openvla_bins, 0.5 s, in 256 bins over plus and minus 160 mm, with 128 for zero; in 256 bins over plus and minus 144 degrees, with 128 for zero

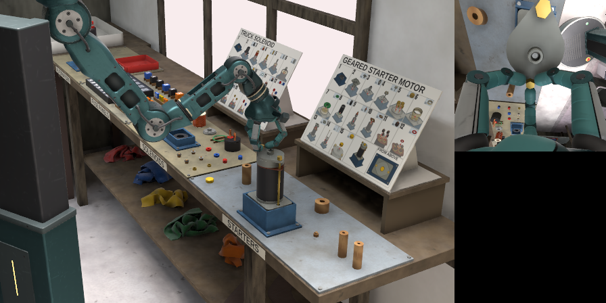R 97 -7 1878, 0 92 40, -99 5 -10, 17, tips 0 -17 137, 14 8 136, -15 9 137. Base. Camera 951, 0 -92 -40

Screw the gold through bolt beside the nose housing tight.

128 128 128 128 128 128 13 128 132 129 125 126 128 131 127 128 128 128 128
